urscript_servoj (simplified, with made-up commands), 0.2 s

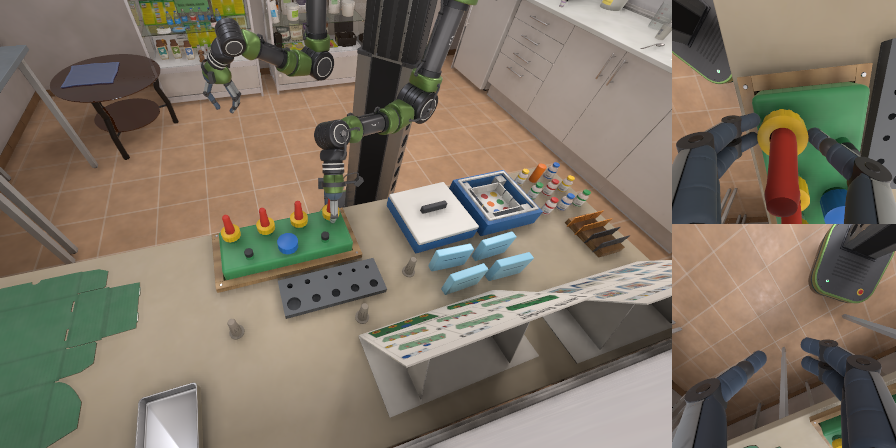R joints 20 -6 128 -29 -92 -141, 397 -391 212, 0 0 -100, -37 93 0, 37, tips 0 -28 146, 12 27 147, -12 26 147. L joints -20 4 96 -33 -78 -123, 521 118 94, 0 -1 -100, 81 59 -1, 51, tips 0 34 145, 12 -34 146, -12 -35 146. Torso joints 773. Base. Camera 1076 426 814, -56 -29 -78, -51 86 4
right: servoj([0.3452, -0.1125, 2.2387, -0.5013, -1.6103, -2.4527])
right: rq_move(180)
right: set_thumb([0.000, -0.028, 0.146])
right: set_index([0.012, 0.027, 0.147])
right: set_middle([-0.012, 0.026, 0.147])
left: servoj([-0.3537, 0.0742, 1.6794, -0.5683, -1.3610, -2.1420])
left: rq_move(152)
left: set_thumb([0.000, 0.034, 0.145])
left: set_index([0.012, -0.034, 0.146])
left: set_middle([-0.012, -0.035, 0.146])
set_torso([0.773])
set_base([0.000, 0.000, 0.0000])

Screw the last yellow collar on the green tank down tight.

right: rq_move(179)
right: set_thumb([0.000, -0.029, 0.146])
left: servoj([-0.3823, 0.1924, 1.5328, -0.7041, -1.7467, -1.5977])
left: set_thumb([0.000, 0.033, 0.144])
left: set_middle([-0.012, -0.034, 0.146])
set_base([0.000, 0.000, -0.0005])
